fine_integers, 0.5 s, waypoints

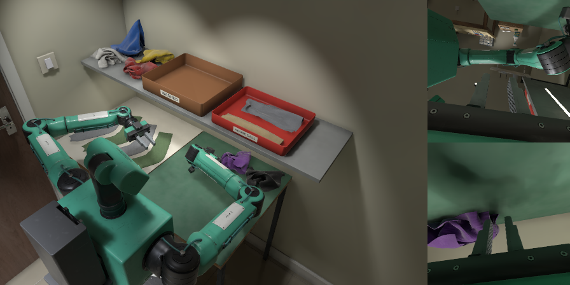R 722 90 814, 76 -7 -64, 9 100 0, 20. L 441 263 1001, -17 -96 -21, 98 -18 -1, 29. Base. Camera -263 -590 1960, 61 44 -66, 60 -80 3
72221,9001,81371,1021,22651,-544,1969,44099,26332,100077,15046,12648,-12237,2899,0,0,0

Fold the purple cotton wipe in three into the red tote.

74502,9011,79890,1016,22090,-561,1969,44107,26334,100069,15044,12645,-12241,2899,-6,-1,0
